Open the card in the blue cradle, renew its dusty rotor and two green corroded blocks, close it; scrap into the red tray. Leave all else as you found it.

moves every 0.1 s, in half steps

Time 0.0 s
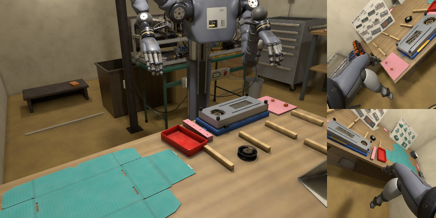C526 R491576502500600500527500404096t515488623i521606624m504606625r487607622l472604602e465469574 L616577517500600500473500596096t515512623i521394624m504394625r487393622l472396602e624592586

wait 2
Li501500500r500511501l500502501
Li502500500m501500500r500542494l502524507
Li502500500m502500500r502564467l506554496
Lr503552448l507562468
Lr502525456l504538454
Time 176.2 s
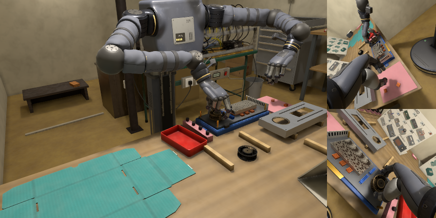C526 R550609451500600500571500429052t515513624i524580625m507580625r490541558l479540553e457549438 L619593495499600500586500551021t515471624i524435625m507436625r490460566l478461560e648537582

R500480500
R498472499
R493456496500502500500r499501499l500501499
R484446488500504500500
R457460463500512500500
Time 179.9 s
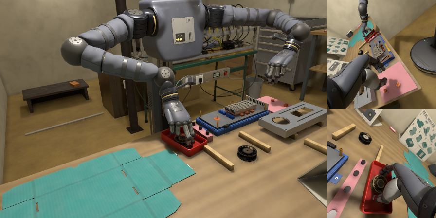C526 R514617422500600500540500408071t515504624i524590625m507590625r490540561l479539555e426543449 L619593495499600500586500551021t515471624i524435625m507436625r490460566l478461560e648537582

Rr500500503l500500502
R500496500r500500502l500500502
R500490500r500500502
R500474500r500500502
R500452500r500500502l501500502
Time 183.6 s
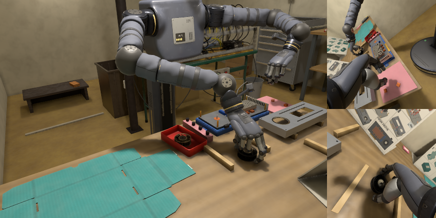C526 R563618401500600500551500414070t515504624i524589625m507590626r490540566l479539559e473550437 L619593495499600500586500551021t515471624i524435625m507436625r490460566l478461560e648537582

Rt500505500i500495500m500495500
Rt500505500i500495500m500495500
Rt500505500i500495500m500495500
Rt500505500i500495500m500495500
Rt500504500i500495500m500495500
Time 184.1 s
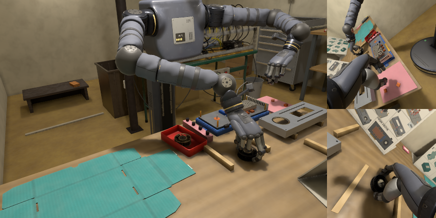C526 R563618401500600500551500414055t515511624i524581625m507582626r490540566l479539559e473550437 L619593495499600500586500551021t515471624i524435625m507436625r490460566l478461560e648537582

Rt500499500i500499500m500499500
Rt500506500i499498500m500498499r500500499
Rt501514499i499495500m500495499r500500497l500500498
Rt501519498i499492499m499492498l501500497
Rr500500497
Rt501518498i499490499m500490498r500500497l501501497
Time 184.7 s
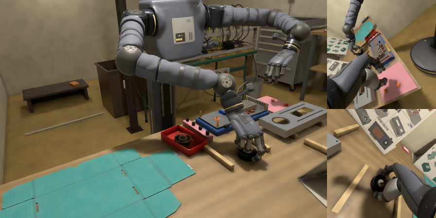C526 R563618401500600500551500414051t515513624i524580625m506580625r490540563l479539557e473550437 L619593495499600500586500551021t515471624i524435625m507436625r490460566l478461560e648537582

Rr500500497
Rt501518497r500500497l500500498
Rr500500497l500500498
R500498500
R500494500r500501498l500501498
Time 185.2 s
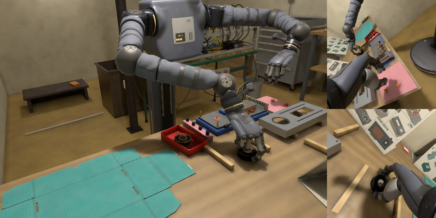C526 R563618401500600500551500414051t515513624i524580625m506580625r490540559l479540553e473550437 L619593495499600500586500551021t515471624i524435625m507436625r490460566l478461560e648537582

R500488500
R499484502
R499470502r499501499l500501499
R500448500e493468493
R498428511500498500500
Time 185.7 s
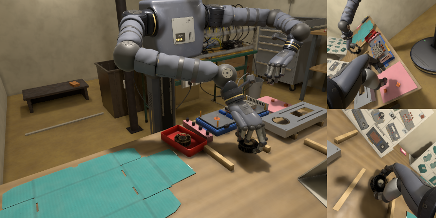C526 R563609401500600500551500414051t515513624i524580625m506580625r490541557l478541552e472547436 L619593495499600500586500551021t515471624i524435625m507436625r490460566l478461560e648537582

R492416528500496500500r500501499
R485428557500492500500
R475462588500488500500
R469488608502484501500e458492502
R469500616502484501500e467494503
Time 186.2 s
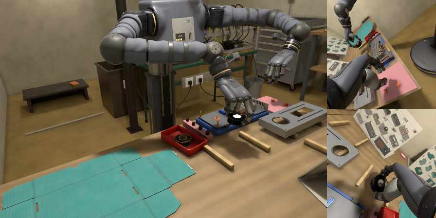C526 R557596422500600500560500420051t515513624i524580625m506580625r490542556l478541551e462540436 L619593495499600500586500551021t515471624i524435625m507436625r490460566l478461560e648537582

R471502609500484500500e473502504
R473502602502486501500e479504503
R475504591502488501500e485506502
R480506580502488501500e496506502
R484514563502490501500
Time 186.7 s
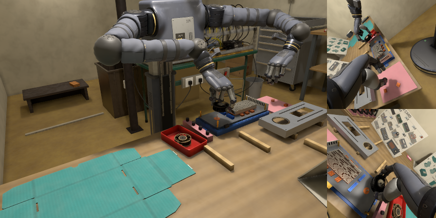C526 R551597447500600500569500428051t515513624i524580625m506580625r490542556l478541551e457541437 L619593495499600500586500551021t515471624i524435625m507436625r490460566l478461560e648537582

R490526541
R493536522502498501500
R497532508
R499522502
hold
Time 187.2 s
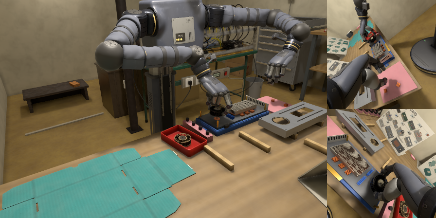C526 R550604451500600500570500429051t515513624i524580625m506580625r490542556l478541551e457546437 L619593495499600500586500551021t515471624i524435625m507436625r490460566l478461560e648537582

hold
hold
R502500501
hold
R500504500
R500508500
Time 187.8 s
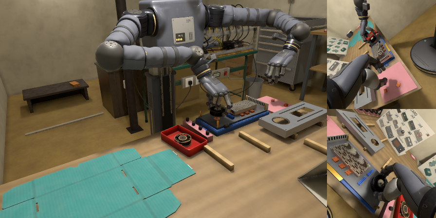C526 R550605451500600500570500429051t515513624i524580625m506580625r490542556l478541551e457546437 L619593495499600500586500551021t515471624i524435625m507436625r490460566l478461560e648537582

R500510500
R500510500
R500510500
R500510500
R500510500
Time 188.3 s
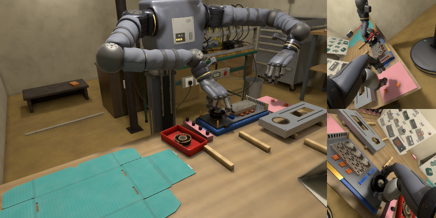C526 R550607451500600500570500429051t515513624i524579625m506579625r490542556l478541551e458548438 L619593495499600500586500551021t515471624i524435625m507436625r490460566l478461560e648537582

R500512500
R500512500
R500510500
R500506500
hold
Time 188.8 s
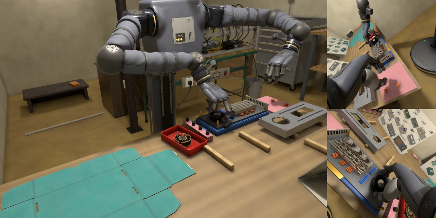C526 R550610451500600500570500429051t515513624i524579625m506579625r490542556l478541551e458549438 L619593495499600500586500551021t515471624i524435625m507436625r490460566l478461560e648537582

hold
Rt500509499i500495499m500496499
Rt501500500i500499500m500499500
Rt500499500i500502500m500502500
Rt500498500i500503500m500503500
Rt500497500i500504500m500504500
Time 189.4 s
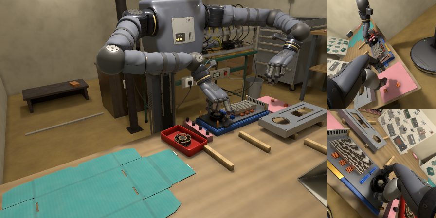C526 R550610451500600500570500429056t515510624i524582625m506582625r490542556l478541551e458549438 L619593495499600500586500551021t515471624i524435625m507436625r490460566l478461560e648537582

Rt500493500i500508500m500508500r500499502l500499502
Rl500499504
Rt500496500r500499506l500499503
Rr500499504l501499505
Rl501499504
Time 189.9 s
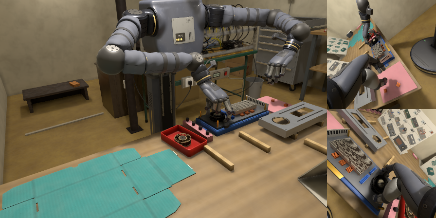C526 R550610451500600500570500429070t515504624i524589625m506589625r490540562l478540556e458550438 L619593495499600500586500551021t515471624i524435625m507436625r490460566l478461560e648537582

R500496500r500500502l501499504
R500490500r500500502l500500502
R500474500r500500502e499480494
R500454500r500500502
R515446510500504500500r500500502
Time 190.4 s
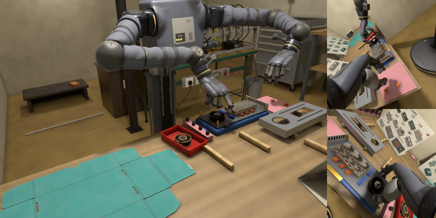C526 R550603451500600500570500429070t515504624i524589625m506589625r490540565l478539559e458546437 L619593495499600500586500551021t515471624i524435625m507436625r490460566l478461560e648537582

R543450525500510500500
R565464536500516500500
R576484541499520502500e618502501
R576496541499522502500e617508510
R568498538500520500500e602510518
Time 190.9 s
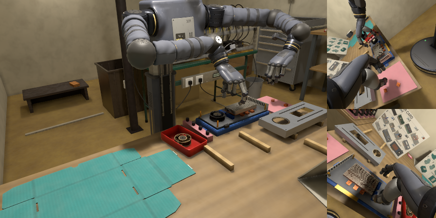C526 R568597462500600500557500418070t515504624i524589625m506589625r490540566l478539559e482546437 L619593495499600500586500551021t515471624i524435625m507436625r490460566l478461560e648537582

R557498534500516500500e584510520
R547504527498512499500e567512521
R535512520498510499500e547508516
R518520509e524512511
R505520503e507510504
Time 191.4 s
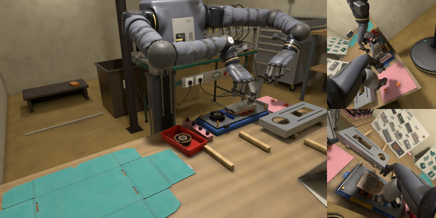C526 R578599467500600499550500413070t515504624i524589625m506589625r490540566l478539559e498548442 L619593495499600500586500551021t515471624i524435625m507436625r490460566l478461560e648537582

Re499506502
hold
hold
hold
Ri500501500
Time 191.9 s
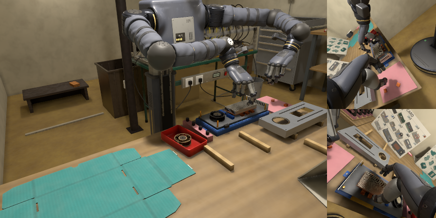C526 R578601467500600500550500413070t515504624i524589625m506589625r490540566l478539559e498549442 L619593495499600500586500551021t515471624i524435625m507436625r490460566l478461560e648537582

R500500500t500496501i499505501m500503501r500499505l501499501
Rt500491500i498511500m499509500r499501525l502497513
Rt500486499i498511500m498514500r497526550l499509538
Rt500488498i498511498m498514499r497554549l493541547
Rr498564529l492565529
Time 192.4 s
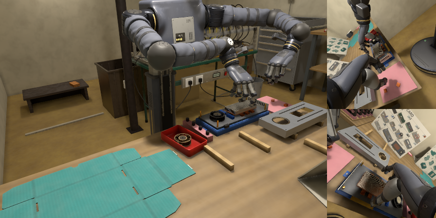C526 R578601467500600500550500413096t515490623i521604625m505604625r487575621l475560606e498549442 L619593495499600500586500551021t515471624i524435625m507436625r490460566l478461560e648537582

Rr500537508l494554506
Rr501517499l499528493
Rr500508499l500510495
Rl500504498
Rr500504499
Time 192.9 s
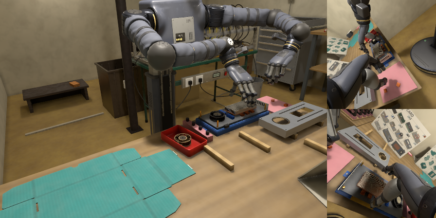C526 R578601467500600500550500413096t515488623i521604625m504606625r487606622l472604602e498549442 L619593495499600500586500551021t515471624i524435625m507436625r490460566l478461560e648537582

R500500500t500508501i500497500m500496500r500497499l500498501
R500510500t500510501i500489500m500487500r500488500l501492504
R500522500t500509501i500490500m500487500r500488500
R500530500t500507500i500493499m500494500r500490500
R500530500t500505500m500496500l500495502
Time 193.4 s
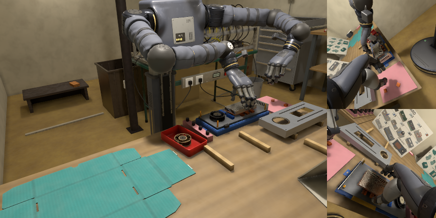C526 R578606467500600500550500413078t515500624i521592625m504594625r488593622l473597606e498551443 L619593495499600500586500551021t515471624i524435625m507436625r490460566l478461560e648537582

R500524500t500506500
R500516500t500502500l500497502
R500508500l500499501
Rt500499500
hold
R498500499
Rt500504500i500497500m500496500r500497500l500497501
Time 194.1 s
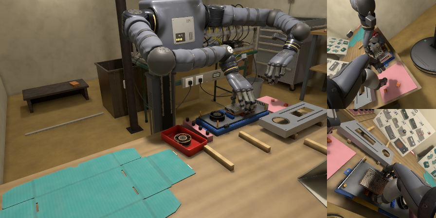C526 R578609467500600500550500413074t515503624i521592625m504592625r488592622l472593608e498554443 L619593495499600500586500551021t515471624i524435625m507436625r490460566l478461560e648537582

Rt500506500i500495500m500495500r500495500l500496501
Rt500506500i500495500m500495500r500495500l500496501
Rt500505500i500495500m499495500r500495500l500494500
Rt500505500i500495500m499495500r500495500l500494500
Rt500505500i500495500m500495500r500495500l500495500
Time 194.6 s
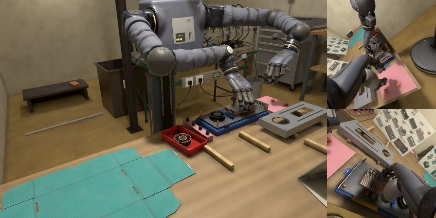C526 R578609467500600500550500413060t515509624i521585625m504584625r488585622l473584609e498554443 L619593495499600500586500551021t515471624i524435625m507436625r490460566l478461560e648537582

R500500500t500500501i500495500m500495500r500495500l500495500
Rt500499500i500495500m500495500r500495500l500495500
Ri500495500m500495500r500495500l500495500
Rt500504500i500498500m500499500r500495500l500498500
Rt501520498i500493499m500497499
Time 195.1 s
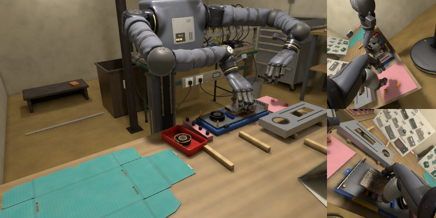C526 R578609467500600500550500413056t515508624i521579625m504579625r488579622l472578609e498554443 L619593495499600500586500551021t515471624i524435625m507436625r490460566l478461560e648537582

Rt502534494i500486498m500494499
Rt503539491i500482497m500491498r500495499
Rt502537491
Rt502538490i500478495m501487497l500497500
hold
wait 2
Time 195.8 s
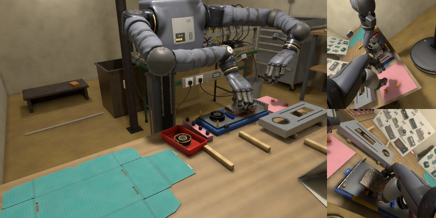C526 R578609467500600500550500413052t516512625i521579625m504579625r487579622l472575609e498554443 L619593495499600500586500551021t515471624i524435625m507436625r490460566l478461560e648537582

Lt500503501i499495501m499503498
Lt500515503i498482503m498514487
Lt500529501i496469501m499519470
Lt500535498i493467497m500517459
Lt500527496i494477495m501507467
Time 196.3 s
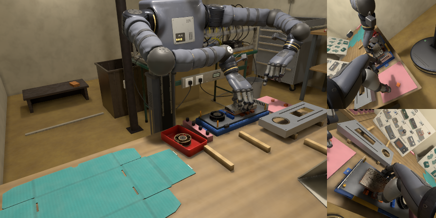C526 R578609467500600500550500413052t516512625i521579625m504579625r487579622l472575609e498554443 L619593495499600500586500551058t515503625i519401626m506457588r490460566l478461560e648537582

Li495489497m501500481
Li498496499m501500491
hold
Lm500500498
R500498500 Lt501488502i500507502
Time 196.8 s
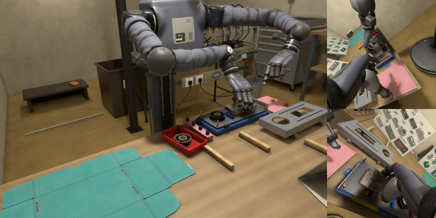C526 R578609467500600500550500413052t516512625i521579625m504579625r487579622l472575609e498554443 L619593495499600500586500551071t515512623i515395624m506457575r490460566l478461560e648537582

R500494500t501539490i499479496r501494499 Lt501484500i500512501
R500490500 Lt500485498i499512501
R500484500 Lt500489492i500508499
R500478500 Lt501488484i500509489
R499474502 Lt501490486i500511485
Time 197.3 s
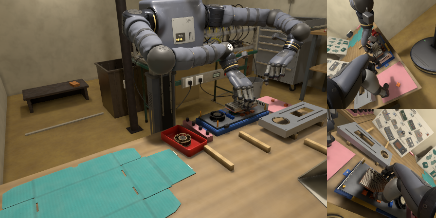C526 R578605467500600500550500413052t516512625i521579625m504579625r488579622l472575609e498552443 L619593495499600500586500551037t516488613i515415620m506456575r490460566l478461560e648537582

R494466498e497480493 Lt501488490i501511484
R485454490e487470487 Lt500489496i501510491
R463454476e461470480 Lt501489498i502510496
R430472458e420478473 Lt501490499i501509499
R405490444e387486473 Lt501494500i501511500
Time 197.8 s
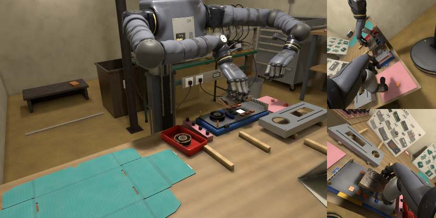C526 R567597460500600499550499413052t516512625i521579625m504579625r488579622l472575609e489546439 L619593495499600500586501551013t517472606i517431608m506456575r490460566l478461560e648537582

R395496438e368490480 Li500505500
R393496437t500539490r500495499e365484493 Lt500498500i501505500
R395498438e365480504 Lt499504499i500502499m500500499
R397498439e362480516 Lt500503500i500502500
R397496439502500501500e363478529 Lt500502500i500501500
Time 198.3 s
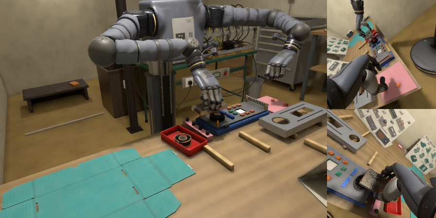C526 R538596443500600500550500413052t515512625i521579625m504579625r488579621l472575609e452542438 L619593495499600500586500551011t517472606i518437608m506456574r490460566l478461560e648537582

R395496438e369478542 Lt501497499i501504499m500500499r500500499l501500499
R396496436e380474552 Lt500497500i500501500m500500501r499500500l501500500
R396498436e386474560 L487502494t500497499i500503499m500501500r500500499
R396496436e396474567 L461506480498502503500t500499501i500498501m500500501r500500501
R395496438500502500500 L434510463496502507500
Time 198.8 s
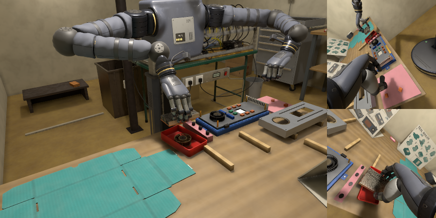C526 R510596425500600500550500413052t515512625i521579625m504579625r488579621l472575609e420536452 L613594492498600499587502550006t518469606i518439608m506457574r490460566l479461559e648537579

R396496436 L409512449495500508500
R396498436 L395512441494500510500e495516433
R396498436 L391514440493500512500e491516425
R398496437 L393514441493500512500e484524424
R402496442 L398514445493500512500e481524426
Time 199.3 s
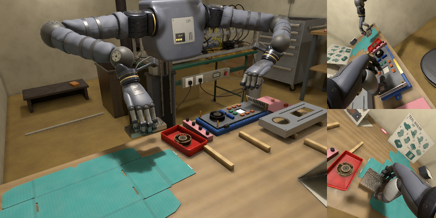C526 R481596408500600500549500413052t515512625i521579625m504579625r488579621l472575609e403531469 L585598475488599494586513549007t518469607i518437608m506456574r490460566l479461559e646543561

R410496448498500499500 L406514447492500509500e477524428
R421498452 L416516454493500507500e475522435
R431498459 L433524464495500508500e477522450
R443496466 L458538476
R453496473 L478544486496500502500
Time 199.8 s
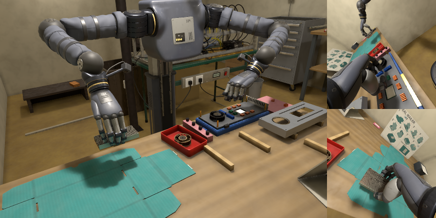C526 R462596396500600500549500413052t515512625i521579625m504579625r488579621l472575609e398530476 L566605465482598490585521548007t518469607i518437608m506456574r490460566l479461559e640549545

R465496478 L492540497
R476496485 L499528502
R489496495 L501514503
hold
L502500501
hold
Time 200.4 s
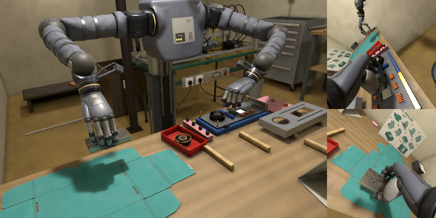C526 R458595393500600500549500413052t515512625i521579625m504579625r488579621l472575609e398529477 L566610465482598489585521548007t518469607i518437608m506456574r490460566l479461559e639553544

hold
hold
hold
R502496501
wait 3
L499512502
L499522502502498501500
L499524502
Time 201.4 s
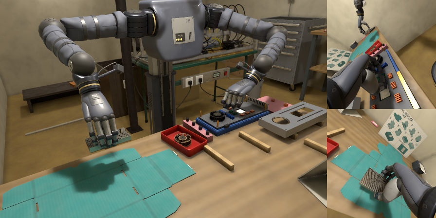C526 R458595393500600500549500413052t515512625i521579625m504579625r488579621l472575609e398529477 L566613465481598490585521549007t518469607i518437608m506456574r490460566l479461559e638554544

L502518501
hold
L499502502
hold
hold
Lt500496500i500505500
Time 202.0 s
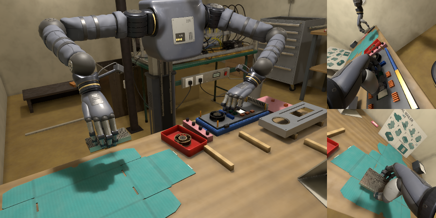C526 R458595393500600500549500413052t515512625i521579625m504579625r488579621l472575609e398529477 L566615465481598490584521549007t517469606i518437608m506456574r490460566l479461559e638556544

Lt500495500
Li500506499
Lt500502500i500501499
Lt501499499i501503498m500500499r500500498l500500499
Lt501498498i501504497m500500497r500500497l500500497
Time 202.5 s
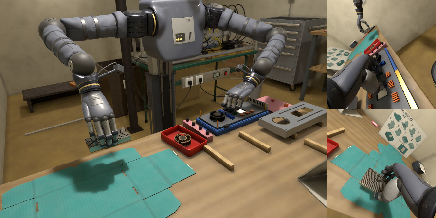C526 R458595393500600500549500413052t515512625i521579625m504579625r488579621l472575609e398529477 L566615465481598490585521549003t517467606i518441608m506456574r490460566l479461559e638556544

Lt501497498i501504498
Lm500500497r500500497
Lt500497499m500500497r500500497l501499498
Li500504499m500500497l501499498
Lm500500497r500500497l500499498
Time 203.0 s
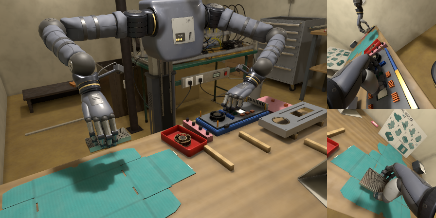C526 R458595393500600500549500413052t515512625i521579625m504579625r488579621l472575609e398529477 L566615465481598490585521549003t518467606i518441608m506456569r490460561l479460555e638556544

hold
L502498501m500500497r500499497l500500498
L502494501
L500490500
L500484500t501496498i501504498m500499498r500499499l500499499
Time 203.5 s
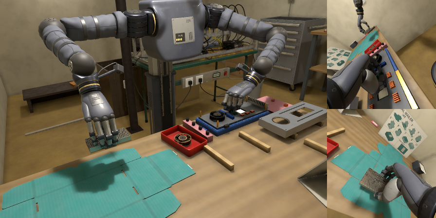C526 R458595393500600500549500413052t515512625i521579625m504579625r488579621l472575609e398529477 L566614465481598490585521549003t518467606i518442608m506456565r490459558l479460553e638555544

L500462500
L496444495500498500500e509464494
L474446470498484499500
L449460442500468500500
L433478427500460500500
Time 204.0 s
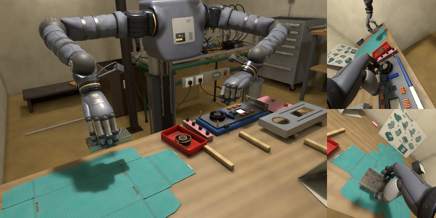C526 R458595394500600500549500413052t515512625i521579625m504579625r488579621l472575609e398530477 L559602456484598487576521562003t518466606i519442608m506455564r490458558l478459552e637547538

L428492419501458498500
L428498416501456498500
L427498413500452500500
L425500412500452500500
L424500414498452499500
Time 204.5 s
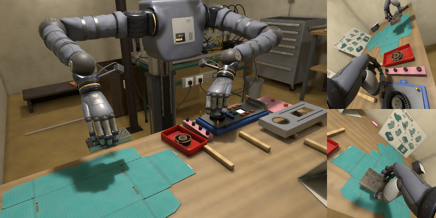C526 R458595393500600500549500413052t515512625i521579625m504579625r488579621l472575609e398530477 L541602435490598484548519585003t518466606i519442608m506455564r490458558l478459552e618550516

L429500417498454499500
L435502423500458500500
L445514437500464500500e400514456
L457528452498470499500
L476542471498482499500
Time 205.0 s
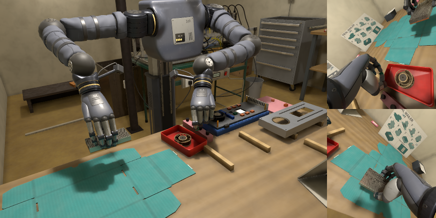C526 R458595393500600500549500413052t515512625i521579625m504579625r488579621l472575609e398530477 L524605415497598481514519597003t518466606i519442608m506455564r490458558l478459552e592556502

L493550489500492500500
L501548498
L502536501
L501520503
hold
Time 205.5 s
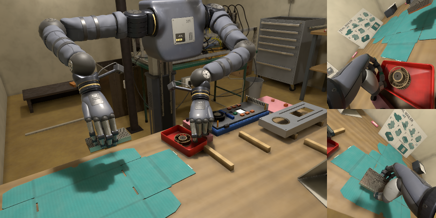C526 R458595393500600500549500413052t515512625i521579625m504579625r488579621l472575609e398530477 L524615414497598481513519597003t518466606i519442608m506455564r490458558l478459552e587562503

hold
hold
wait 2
Lt499498499i500502499
Lt500499500i500501500
Lt500502500i500499500
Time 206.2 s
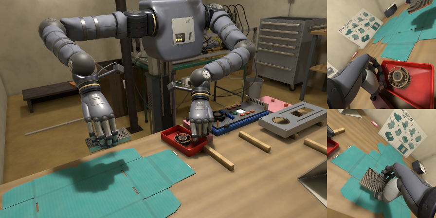C526 R458595393500600500549500413052t515512625i521579625m504579625r488579621l472575609e398530477 L524615414497598481512519597003t518466606i518442608m506455564r490458558l478459552e587562503

Lt501503500i500497500
Lt500503500
Lt500501500i500496500m500501505r500500503l500501502
L500496500m500501507r500500504l501503503
L500490500m500501507r500501503l501502504
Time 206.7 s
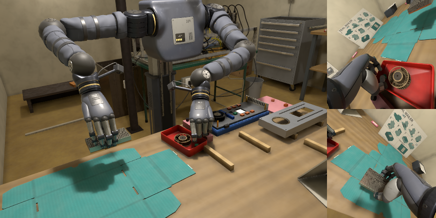C526 R458595393500600500549500413052t515512625i521579625m504579625r488579621l472575609e398530477 L524614414497598481512519597007t518469606i518437608m506456569r490459561l479461555e587562503

L502474501m500500505r500500502l501502503
L502450504m500500503r500500502l500500502e514470492
L517440518498510499500m500500502r500500502l500500502
L548452547498528499500r500500502
L577472573500542500500m500500501r500500502l500500502
